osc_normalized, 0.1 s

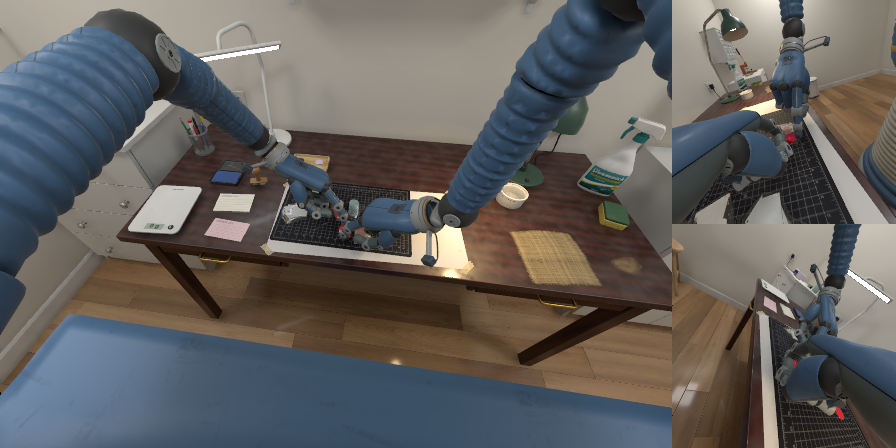R 606 -33 17, 13 4 -99, 43 90 9, 0, tips 56 124 151, 51 176 193, 9 64 103, -19 60 95. L 685 169 18, -26 -12 -96, -13 99 -9, 0, tips 56 -124 151, 50 -176 193, 9 -65 103, -18 -60 95. Camera 100 13 703, 64 9 -76, 15 -99 0

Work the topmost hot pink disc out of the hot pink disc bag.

[0.000, 0.000, 0.000, 0.000, 0.000, 0.000, 1.00, 0.000, 0.000, 0.000, 0.000, 0.000, 0.000, 0.000, 0.000, 0.000, 0.000, 0.000, 0.000, 0.000, 0.000, 0.000, 0.000, 0.000, 0.000, 1.00, 0.000, 0.000, 0.000, 0.003, -0.006, 0.001, 0.000, 0.000, 0.000, 0.000, 0.000, 0.000]
